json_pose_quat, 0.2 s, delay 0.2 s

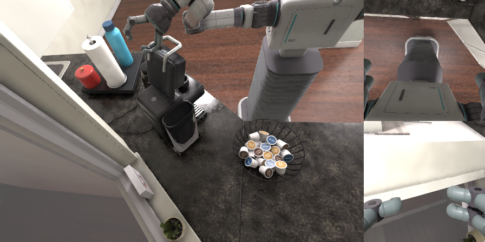R 511 -738 585, 49 -75 -45, -25 38 -89, 50, tips 0 -34 130, 12 33 132, -12 33 132. L 340 -17 580, 0 0 -100, 0 -100 0, 126, tips 0 75 145, 12 -74 147, -12 -74 147. Camera 1013 -473 955, -49 -18 -85, -11 98 -15
{"right": {"position": [0.511, -0.738, 0.585], "rotation": [0.147, -0.244, 0.817, -0.501], "gripper": 0.050, "thumb": [0.000, -0.034, 0.130], "index": [0.012, 0.033, 0.132], "middle": [-0.012, 0.033, 0.132]}, "left": {"position": [0.340, -0.017, 0.580], "rotation": [0.001, 1.000, 0.000, -0.001], "gripper": 0.126, "thumb": [0.000, 0.075, 0.145], "index": [0.012, -0.074, 0.147], "middle": [-0.012, -0.074, 0.147]}}

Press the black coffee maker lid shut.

{"right": {"position": [0.482, -0.712, 0.545], "rotation": [0.149, -0.243, 0.820, -0.496], "index": [0.012, 0.034, 0.132], "middle": [-0.012, 0.034, 0.131]}, "left": {"position": [0.339, -0.017, 0.580]}}
